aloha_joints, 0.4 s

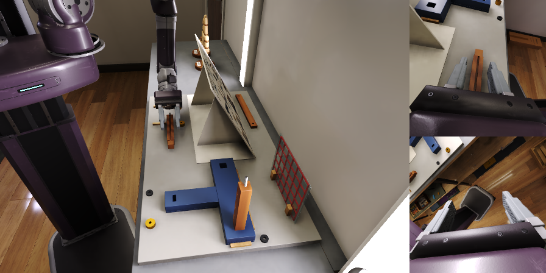R joints 12 -3 31 130 58 30 74, 318 -144 320, 16 40 -90, 67 -72 -20, 94. L joints 116 79 14 94 44 51 -6, 93 397 69, 76 -34 -55, -40 -92 1, 42. Torso joints 873. Base. Camera 749 143 602, -66 39 -64, 51 86 1
[2.022, 1.372, 0.247, 1.647, 0.768, 0.892, -0.098, 0.45, 0.209, -0.054, 0.540, 2.277, 1.012, 0.531, 1.298, 1.00, 0.873, 0.000, 0.000, 0.000]

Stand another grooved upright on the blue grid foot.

[2.026, 1.437, 0.244, 1.582, 0.768, 0.887, -0.097, 0.45, 0.209, -0.054, 0.540, 2.277, 1.013, 0.531, 1.298, 1.00, 0.874, 0.000, 0.000, 0.000]
